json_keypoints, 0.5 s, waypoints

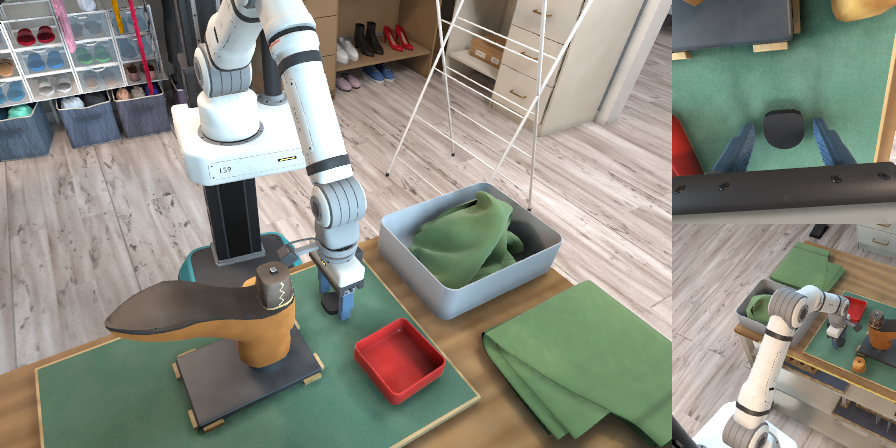R 626 64 27, 1 0 -100, -99 -14 -1, 63. Camera 1139 -157 679, -70 30 -64, 37 93 3
{"arm": {"points": [624.8, 64.1, 147.0, 666.6, 69.9, 27.3, 584.8, 58.4, 26.7]}}

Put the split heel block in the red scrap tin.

{"arm": {"points": [639.5, 37.0, 305.9, 681.4, 42.8, 186.2, 599.6, 31.3, 185.5]}}
